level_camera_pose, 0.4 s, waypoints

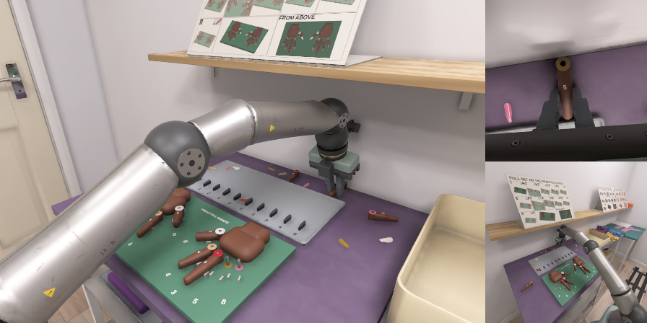R 234 399 676, 22 95 22, 71 0 -71, 16. Base. Camera 414, -1 42 91, 100 2 0
R558600419522595522571500429016 B500500500

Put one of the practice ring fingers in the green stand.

R556593418522595522571500429000
